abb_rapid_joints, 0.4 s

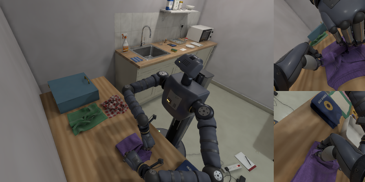R joints 83 3 -86 88 91 -69 -18, 419 145 864, 4 -20 -98, -20 96 -20, 0, tips 15 38 124, 21 54 126, 1 52 125, -13 47 122, -27 49 109. L joints 56 53 -59 86 128 -56 -69, 558 169 865, 10 -46 -89, -18 87 -47, 1, tips 15 -37 125, 22 -54 127, 1 -52 126, -13 -47 122, -27 -49 110. Torso joints 599. Base. Camera 759 486 1690, -42 -66 -62, -88 47 9
T_ROB_R: MoveAbsJ [83.1,2.6,-85.9,87.9,90.6,-69.4,-18.2], vmax, fine, tool0;
T_ROB_R: g_MoveTo 0.0;
T_ROB_R: Set_thumb [14.9,37.9,124.5];
T_ROB_R: Set_index [21.2,53.6,126.4];
T_ROB_R: Set_middle [1.2,51.8,125.2];
T_ROB_R: Set_ring [-12.8,47.2,121.6];
T_ROB_R: Set_little [-27.1,48.8,109.5];
T_ROB_L: MoveAbsJ [55.7,53.0,-58.6,86.5,127.6,-55.6,-69.1], vmax, fine, tool0;
T_ROB_L: g_MoveTo 0.5;
T_ROB_L: Set_thumb [14.7,-37.4,124.6];
T_ROB_L: Set_index [21.7,-54.0,126.7];
T_ROB_L: Set_middle [1.1,-51.8,126.1];
T_ROB_L: Set_ring [-12.7,-47.0,121.8];
T_ROB_L: Set_little [-27.2,-48.5,109.7];
Set_torso [598.6];
Set_base [0.0,0.0,0.0];

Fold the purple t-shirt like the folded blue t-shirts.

T_ROB_R: MoveAbsJ [82.8,2.4,-86.2,87.7,90.2,-69.2,-18.2], vmax, fine, tool0;
T_ROB_R: g_MoveTo 0.3;
T_ROB_R: Set_thumb [22.0,80.9,98.4];
T_ROB_R: Set_index [18.8,26.9,113.2];
T_ROB_R: Set_middle [4.7,39.3,118.4];
T_ROB_R: Set_ring [-12.7,46.9,121.4];
T_ROB_R: Set_little [-27.0,48.8,109.5];
T_ROB_L: MoveAbsJ [55.1,52.9,-58.4,86.2,127.7,-55.6,-69.6], vmax, fine, tool0;
T_ROB_L: g_MoveTo 0.0;
T_ROB_L: Set_thumb [21.4,-81.3,97.9];
T_ROB_L: Set_index [18.5,-26.2,112.8];
T_ROB_L: Set_middle [4.7,-38.7,118.6];
T_ROB_L: Set_ring [-12.7,-47.5,121.8];
T_ROB_L: Set_little [-27.1,-48.5,109.7];
